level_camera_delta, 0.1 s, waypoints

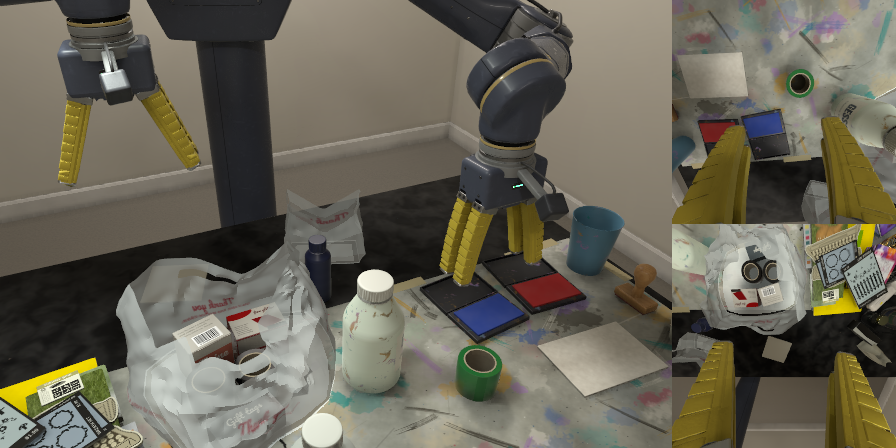R -247 300 589, 0 100 0, -95 0 -30, 110. L 205 433 576, 3 100 -5, -91 0 -41, 88. Camera 592, 0 54 84, 100 0 0

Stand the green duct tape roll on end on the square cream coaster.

R500500500500500500500 L494535466500503501499
